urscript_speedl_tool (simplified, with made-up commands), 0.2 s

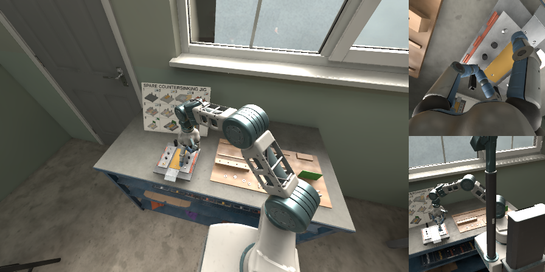R -75 655 491, 1 100 0, -91 1 41, 0, tips 0 -7 157, 98 0 156, 0 8 157, -97 0 155. Base. Camera 728, 0 74 67, 100 0 0

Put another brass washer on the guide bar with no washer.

speedl(in_tool([0.002, -0.005, 0.022, 0.00, 0.00, 0.00]), a=5)
rq_move(255)
set_thumb([0.000, 0.000, 0.000])
set_index([0.000, 0.000, 0.000])
set_middle([0.000, 0.000, 0.000])
set_ring([0.000, 0.000, 0.000])
set_base([0.000, 0.000, 0.00])
